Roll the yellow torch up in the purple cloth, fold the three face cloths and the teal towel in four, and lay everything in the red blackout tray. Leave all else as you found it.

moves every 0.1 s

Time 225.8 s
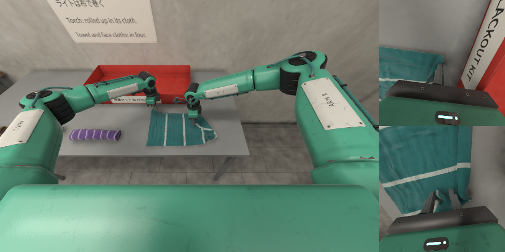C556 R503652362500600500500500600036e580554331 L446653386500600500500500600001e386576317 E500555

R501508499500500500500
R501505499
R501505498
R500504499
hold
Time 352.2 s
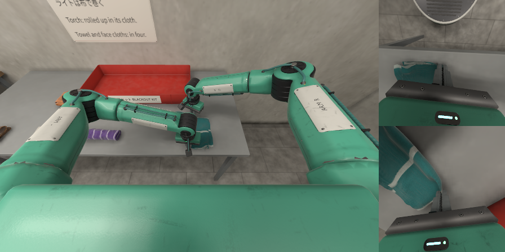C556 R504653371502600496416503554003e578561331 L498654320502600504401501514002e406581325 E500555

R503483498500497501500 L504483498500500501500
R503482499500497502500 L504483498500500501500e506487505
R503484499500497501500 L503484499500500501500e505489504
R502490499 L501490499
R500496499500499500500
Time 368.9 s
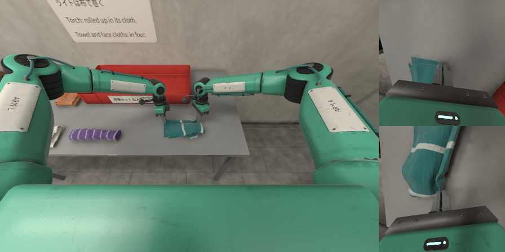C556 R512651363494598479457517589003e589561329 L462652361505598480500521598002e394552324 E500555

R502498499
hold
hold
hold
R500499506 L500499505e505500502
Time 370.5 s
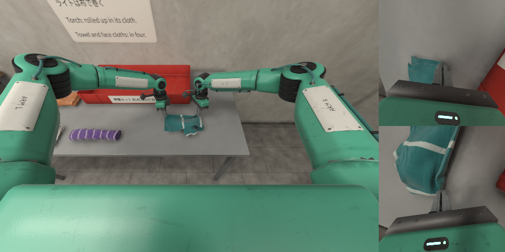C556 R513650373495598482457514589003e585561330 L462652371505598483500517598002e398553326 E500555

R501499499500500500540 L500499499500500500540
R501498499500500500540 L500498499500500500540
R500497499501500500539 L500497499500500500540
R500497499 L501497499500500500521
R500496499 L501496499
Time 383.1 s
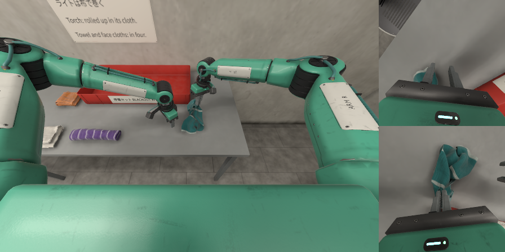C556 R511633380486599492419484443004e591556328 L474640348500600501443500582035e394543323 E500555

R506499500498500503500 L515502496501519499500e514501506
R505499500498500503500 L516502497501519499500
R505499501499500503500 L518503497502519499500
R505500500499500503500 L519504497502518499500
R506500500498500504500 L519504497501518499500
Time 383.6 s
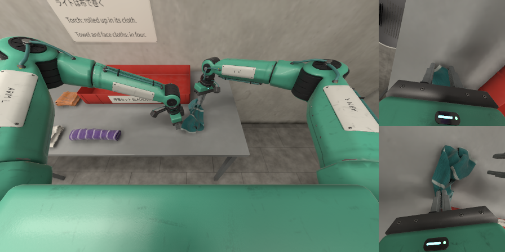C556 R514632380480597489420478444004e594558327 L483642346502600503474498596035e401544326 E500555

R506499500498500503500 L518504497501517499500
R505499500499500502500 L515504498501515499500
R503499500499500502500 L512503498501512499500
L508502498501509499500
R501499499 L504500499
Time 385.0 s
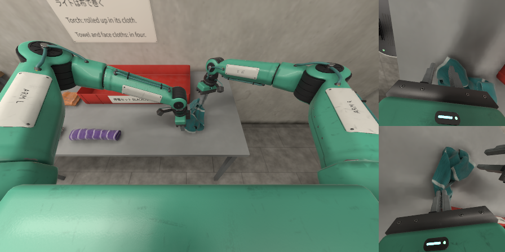C556 R516632381476596486421473444004e596559326 L490644346505600503499497600035e406547328 E500555

hold
L499502503500507501500e503499501
L497504508501514501500
L497506511501518501500
L496509510500517502500
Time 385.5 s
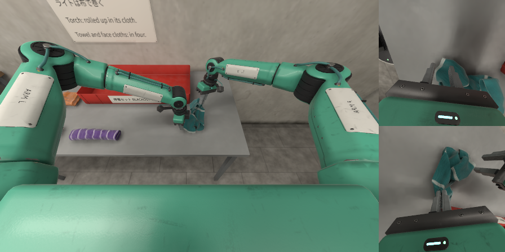C556 R516632381476596486421473444004e596559326 L489646349504600503519496598035e407547329 E500555

L497518507500513502500
L498524504500508501500
L499519502
L500510500
L500505499
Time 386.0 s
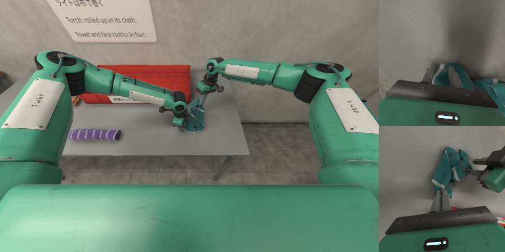C556 R516632381476596486421473444004e596559326 L489655351503600502529497596035e409553329 E500555

R500499499 L500504499
L500502499
hold
L500500499
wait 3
L500500499500500500497
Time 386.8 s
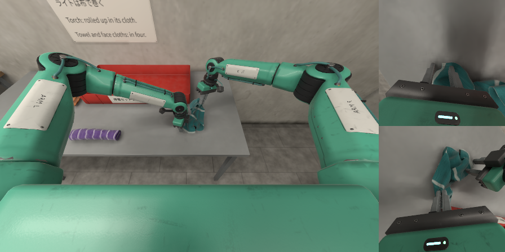C556 R516632381476596486421473444004e596559326 L489656351503600502529497596035e409554330 E500555

L500501499
L500501499500500500497
Le501500501
L499501498500500500497
hold
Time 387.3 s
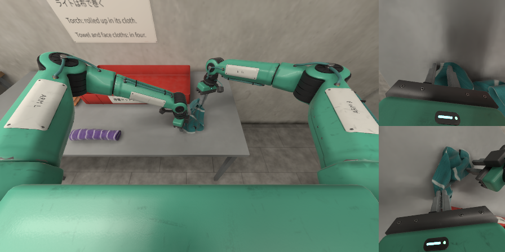C556 R516633381476596486421473444004e596559326 L489657351503600503529496596027e409554330 E500555

L500501498500500500497
hold
L500501499500500500497
hold
L499501498499500500497
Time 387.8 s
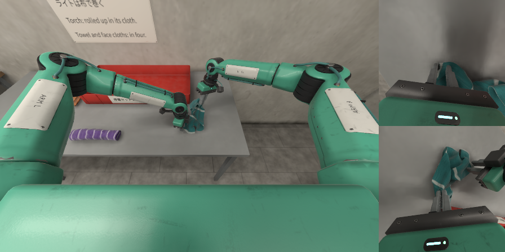C556 R516633381476596486421473444004e596559326 L489656352503600503529496596018e409554330 E500555

hold
L499501498500500500497
hold
L500501499500500500497
L500500499499500500495
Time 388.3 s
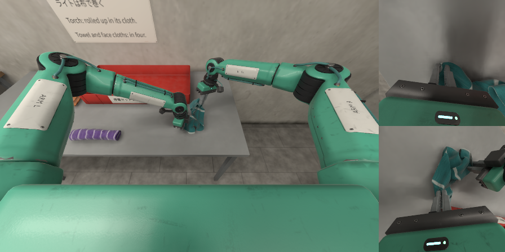C556 R516633381476596486421473444004e596559326 L489656351503600503529496596011e409554330 E500555

L498494498499500501496
L496486497499499501497
L493476497499499502497
L488471496498499502500e490481496
L481473495498498502497e485482494
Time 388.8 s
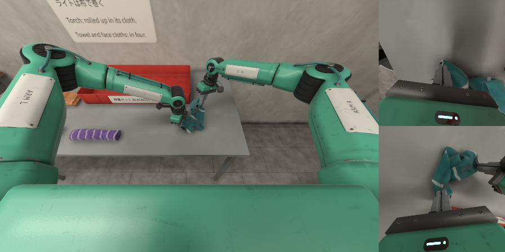C556 R516633381476596486421473444004e596559326 L485647350501600501528499596002e406548329 E500555

L475480493499498501500e478486491
L471485492500498500500e474491489
L469488492500498500504e471493487
L468488492e472493486
L468489492500498500500e473492485
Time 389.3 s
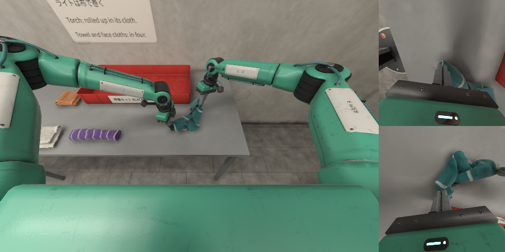C556 R516633381476596486421473444004e597559326 L469639347500600500525499597002e392541322 E500555

L468491492
L468493493500498501500
L468497493499498501500
L468500493499498500500
L468503493500498500500e476500482
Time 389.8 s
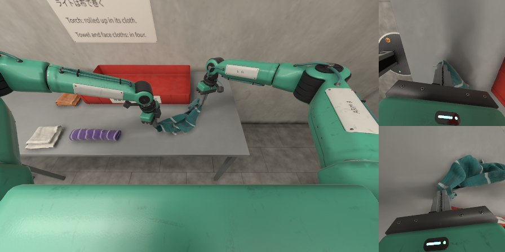C556 R516633381476596486421473444004e596559326 L452638343500600500521500598002e377540313 E500555

L468504493500497500500
L471503493
L474503494500498501500e480510484
L479503496e484513487
L485502497e487512489
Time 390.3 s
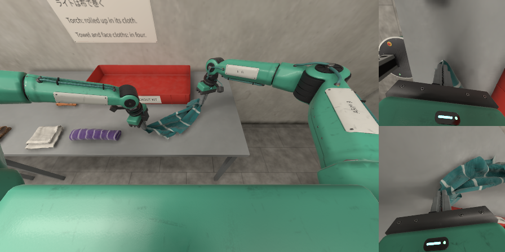C556 R516633381476596486421473444004e597559326 L439640341500600500518500598002e366543303 E500555

L492501498500499500500
hold
hold
hold
hold
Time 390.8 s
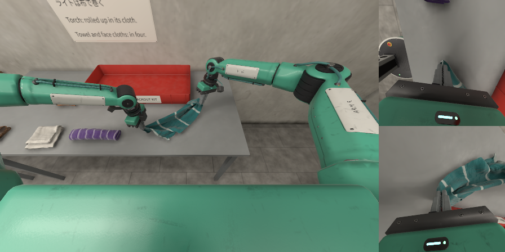C556 R516632381476596486421473444004e597559326 L438640341500600500517500599002e364544301 E500555

hold
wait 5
R497509496501499499500 L495501501500502496500
R493518493503498497500 L489504504499503492500
R490523491504498496500 L485505505499503491500
R491522492504498495500e487504504 L485505505499504491500
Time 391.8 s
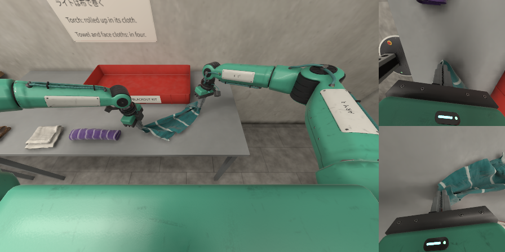C556 R514638379480597489422477442004e594561327 L434641343509600499520500598002e359547296 E500555

R492523491504497495500e486505504 L487505504499504490500
R492521492504497496500e486506504 L488504504499504491500
R496514494 L492502503500502494500
hold
hold
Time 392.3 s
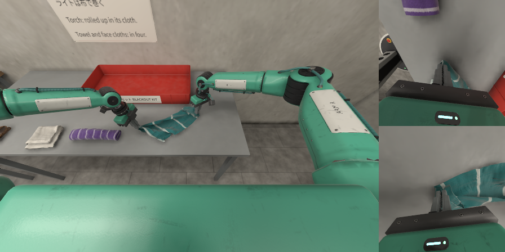C556 R511648376486599493423485439004e591563328 L429644345521598497525498597002e354550290 E500555

hold
hold
hold
L501499499
L502499499
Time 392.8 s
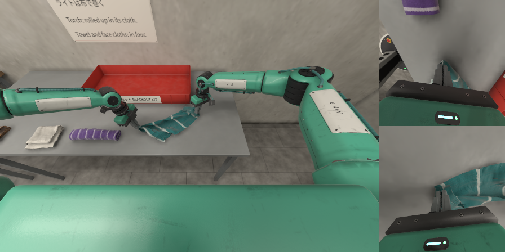C556 R510647376486599493423484439004e590563328 L429644345521598497525498597002e354550290 E500555

hold
hold
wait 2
R501498499500500500535
R501497499
R500496500
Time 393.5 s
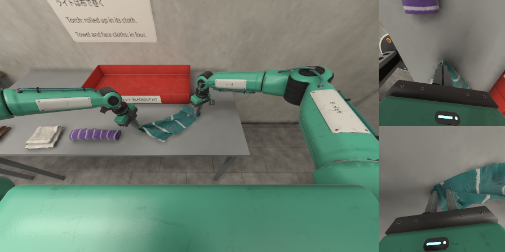C556 R510647376486599493423484439033e590563328 L429644345521598497525498597002e354550290 E500555

R500494499
R499490498501499499500
R497484495501498499500
R491476490501496498500
R485471485502494498500
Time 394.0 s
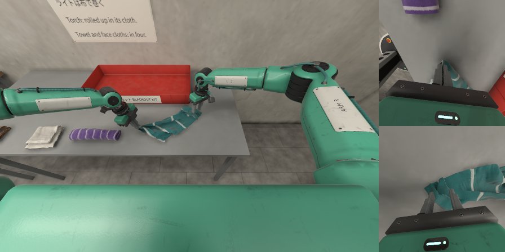C556 R508641375488599494424486436039e590559329 L429644345521598497525498597002e354550290 E500555

R478478478503492498500
R473490472503492498500
R470498470502493499500
R469499470502493499500 L501499499
R470499470502493499500e476496505
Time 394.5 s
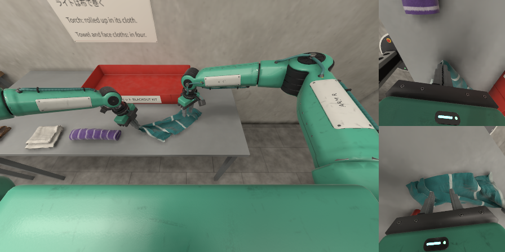C556 R494635362491600497433492426039e583554331 L429644345521598497525498597002e354550290 E500555

R470498470502493500500e477494504
R470498470502493500500e474496504
R470500470502493499500e473502504
R469504472503492499500e471504502
R469509473503492500500e471505502
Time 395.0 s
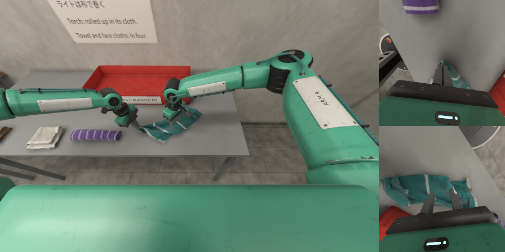C556 R478636347493600500443496418039e569553333 L429645345521598497525498597002e355550291 E500555

R472512476503492500500
R475510480503493500500
R481511483502495500500
R486507489501496501500
R493503494
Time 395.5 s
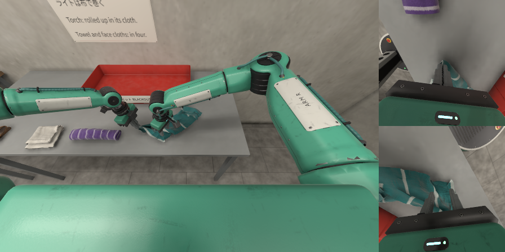C556 R465641337493600503453500412039e557555333 L429644345521598497525498597002e355550291 E500555

hold
hold
hold
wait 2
R502499499
hold
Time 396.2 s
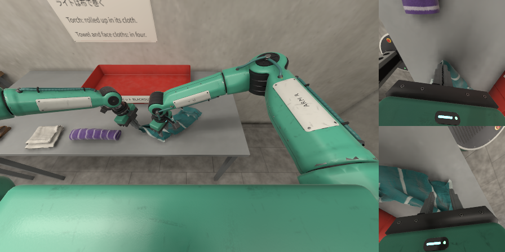C556 R465642337493600503453499412039e557556333 L429644345521598497525498597002e355550291 E500555

hold
hold
R495505496501499499495 L500498500500500498500
R489511492501497498500 L499498500499500496500
R485515490501497497496 L498498500499500496500
R487516491502497498500 L498498500500500496500
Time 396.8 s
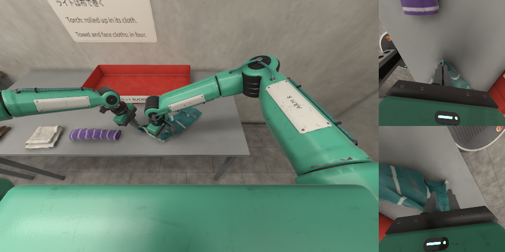C556 R461646335495600504456502410030e551558332 L429643345525597496525498597002e353551289 E500555

R492518494 L499498500500500495500
R497520497501499500500 L500498500499500495500
R500515498
R501508499
R501505499500500500500
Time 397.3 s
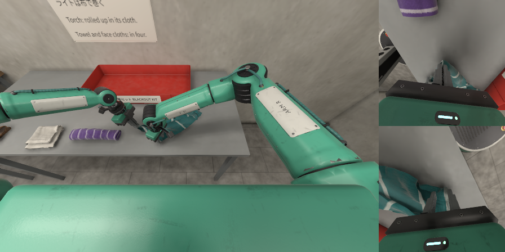C556 R459654333496600505458503409030e547563332 L428643346531595495525497597002e352552287 E500555

R501504499
hold
hold
hold
hold
R501501499500500500495
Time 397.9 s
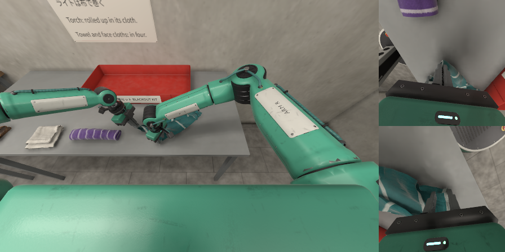C556 R458655333496600505458503409028e546563332 L428643346531595495525497597002e352552287 E500555

hold
R501501499500500500495
hold
R501501499500500500495
hold
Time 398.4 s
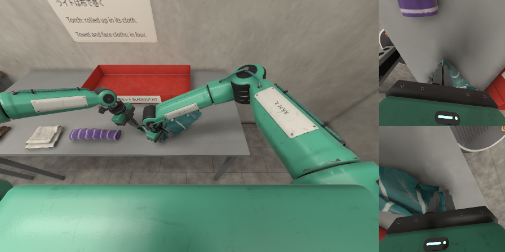C556 R458655333497600505458503409015e546563332 L428643346531595495525497597002e352552287 E500555

R501501499500500501495
hold
R501501499500500500497
hold
R501501499500500500497
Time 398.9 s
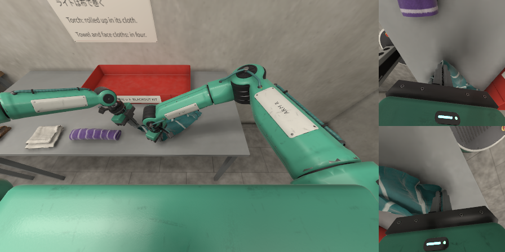C556 R458655333497600505458503409003e546563332 L428643346531595495525497597002e352552287 E500555

hold
hold
hold
R502493500500499502500 L501492498500498500500
R504485501499499503504 L501484497501496500500
R506475503499498504500 L501474496501495500500e495490491
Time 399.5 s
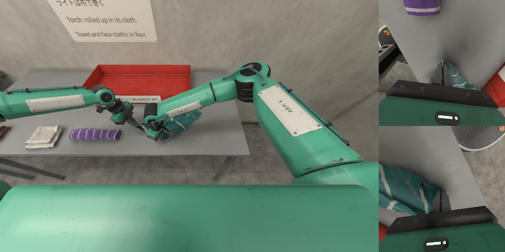C556 R459652334495600505459502409003e549562332 L428640345531595496522497597002e351551286 E500555

R507468503498498505500 L502470493501493501500e495487490
R507465504498498506500 L508473491500491502500
R508466504498498506500 L516481489499491503500
R512469504498498505500 L523492488498492504500
R518474504498498504500 L527501487498492505500
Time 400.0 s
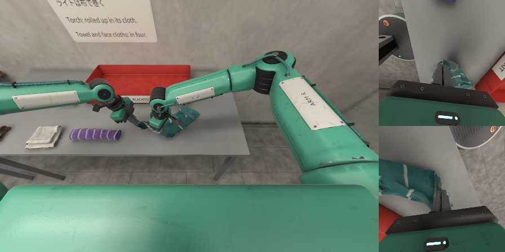C556 R463636336485599501462496408003e561555333 L434630341527596500508498600002e351546285 E500555

R526485503 L528509489499494504500
R532495503 L528514492499497503500
R534504501 L527518494499498502500e519502527
R533510499500501500500 L527519495500499502500
R532514497499502499500 L526518495500499502500
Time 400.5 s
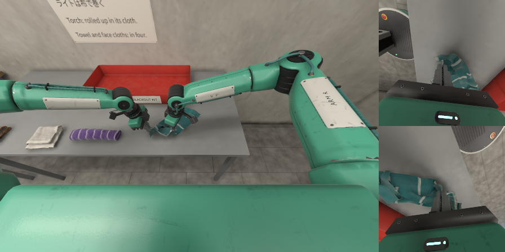C556 R480636337483599500462494408003e577553332 L449639337521598500502500600002e360547298 E500555

R532516496 L526519495500499502500
R531515496500501498500 L526518495500499502500
R532516497500501498500e522502496 L527518495500499503500
R532514497500502499500 L528516496500499503500e528505526
R533512497499502499500 L528514496500499502500
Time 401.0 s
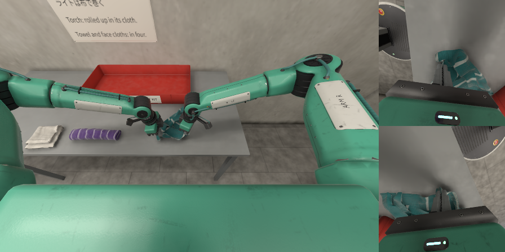C556 R496644336485599500460494409003e589555329 L462648335517599500500500600002e373551310 E500555

R531509497499502499500 L528510496501499502500
R528508497500502500500 L525509496
R522505498500502500500 L520506498500500501500
R516503498 L514504498500500501500
R508501499 L507502498
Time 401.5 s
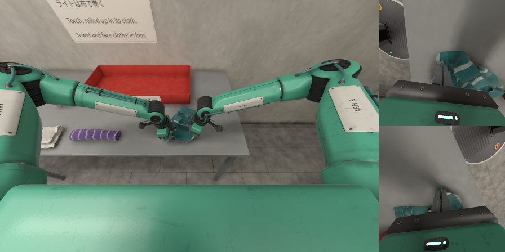C556 R507647335486599500457494410003e600556325 L472652334514599500500500600002e383554319 E500555

hold
L500499499500500500500
hold
hold
hold
L500498499500500500532
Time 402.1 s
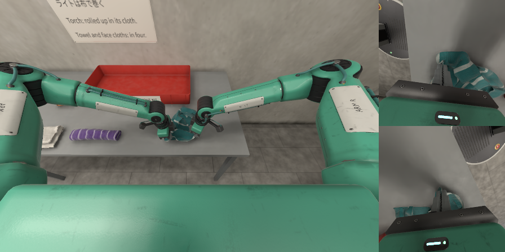C556 R508647335486599500457494410003e600556325 L473653334514599500500500600002e384555319 E500555

L500497499
L500496499
L500494499
L500489499
L499484499500500501500
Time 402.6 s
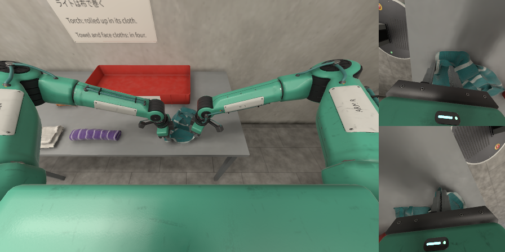C556 R508647335486599500457494410003e600556325 L473650334514599500500500600034e383553318 E500555

L494484498501500503500e500488499
L487488498502500505500e498485498
L484494498502500506500e498490498
L485498498502500505500
L490501498502500504500
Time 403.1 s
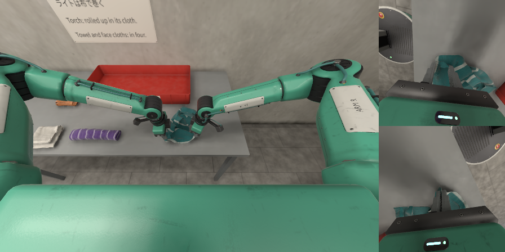C556 R508647335486599500457494410003e600556325 L467645333507600503500497600034e382547317 E500555

L496500499
hold
hold
L499507496499498502500
L497516494499497504500
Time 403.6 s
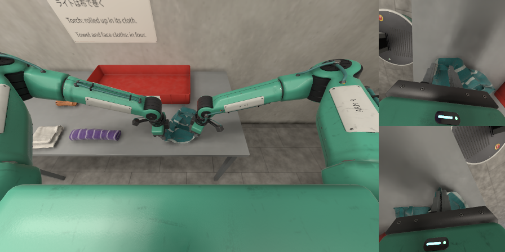C556 R508647335486599500457494410003e600556325 L466646333504600503499497600034e382548318 E500555

L497522494499497504500
L498521496
L499515498
L500508498
L500504499
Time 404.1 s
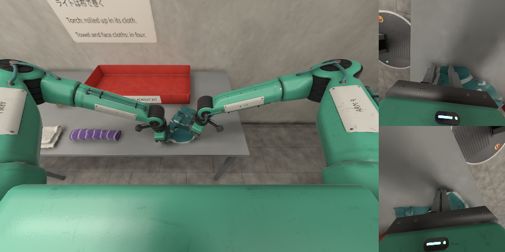C556 R508647335486599500457494410003e600556325 L465655331500600502497498600034e385553319 E500555

L500504499
hold
hold
hold
L500501499500500501495
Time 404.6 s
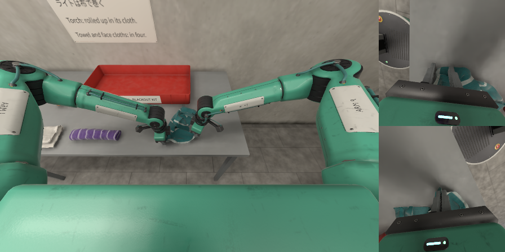C556 R508647335486599500457494410003e600556325 L464657331500600503497497600034e385554320 E500555

hold
L500501499499500500495
hold
L500501499500500500495
hold
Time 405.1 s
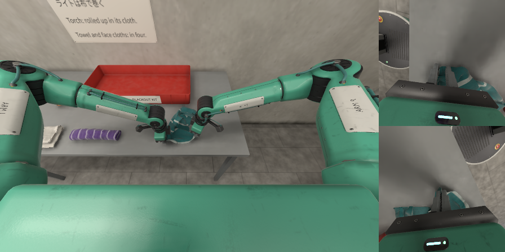C556 R508647335486599500457494410003e600556325 L464657332500600502496498600019e385554320 E500555

L500501498500500500495
hold
L500501498499500500495
hold
L500502499500500500497
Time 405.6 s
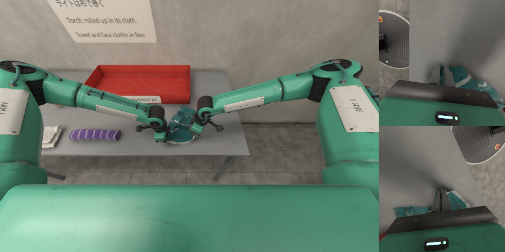C556 R508647335486599500457494410003e600556325 L464656332500600502496498600010e385554320 E500555

hold
L500502498500500500497
hold
hold
hold
R505493498500501499500e500500500 L501493498499500500500e501494501
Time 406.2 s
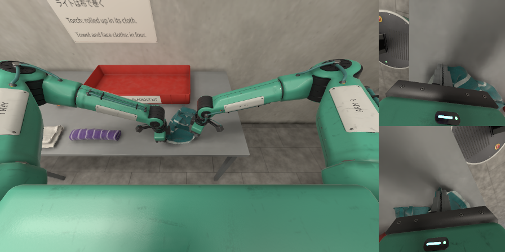C556 R508647335486599500457494410003e600556325 L465656332500600503496497600002e385554320 E500555

R510485497500501497500e505490498 L501484498499500499504e500489499
R513476495500500496500e506481497 L502472498499501498500
R513469493500500496500 L503464497
R510466492500500496500 L503461496499501499500
R509466492 L503462495
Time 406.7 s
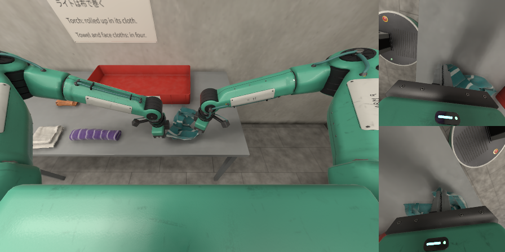C556 R513637333491600500456496410003e604547323 L465645331502600501497499600002e382545317 E500555

R507466493500500498500 L504462494499501500500
R507465493500501498500 L505462493
R507465492500501497500 L504462493500501501500e502478496
R507465492 L504462493e501476495
R506466492499500498500 L504463492500500501500
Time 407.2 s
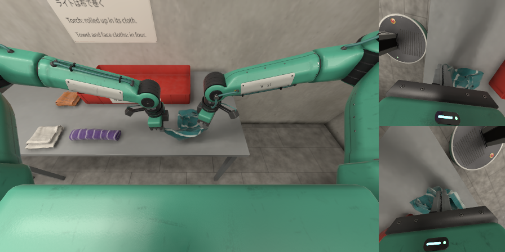C556 R517618330496600500455499411003e608536319 L467625328502600500499500600002e381534314 E500555

R506465492499500498500e505477492 L504463492
R506465491500500498500e503479492 L504463492500501501500
R506466490e505481491 L504462492
R506467488500501499500 L504463490
R505467486500501499500 L504463488499500501500
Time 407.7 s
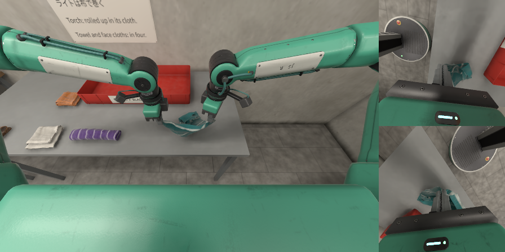C556 R520599325499600500455500411003e611526314 L469603324501600501500499600002e380523311 E500555

R504468484 L503465485
R503468483 L502466484e501482491
R503469482 L502467482e499481489
R503470481 L502466480
R503469480e503482489 L502466479
